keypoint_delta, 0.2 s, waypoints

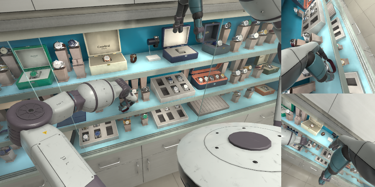R 160 131 560, 0 100 0, -30 0 95, 119, tips 21 -14 152, 30 130 154, 6 130 155. L -132 671 803, -46 87 20, -71 -22 -67, 37, tips 22 -18 153, 21 -96 155, 9 -54 84. Camera 1768, -2 57 82, 100 4 0

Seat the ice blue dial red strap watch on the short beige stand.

R500500499 L488476467503493532483484512t501482498i502517498m500500496
